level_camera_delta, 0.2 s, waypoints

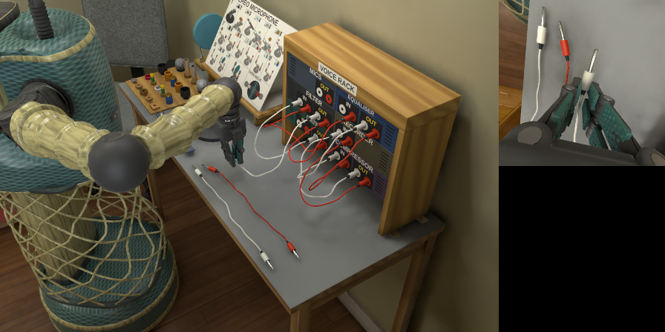R -72 946 1164, 4 100 3, 87 -5 49, 13. Camera 1827, -2 65 76, 100 3 0

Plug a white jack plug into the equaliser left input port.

R493435497499522501487
